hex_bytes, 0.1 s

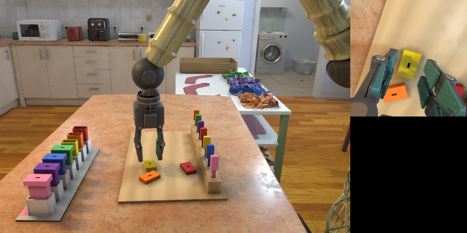R -71 397 799, 0 100 0, 98 0 21, 43. Base. Camera 454, 0 34 94, 100 -1 0

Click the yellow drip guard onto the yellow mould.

7FB80482F8008008009D0800800800
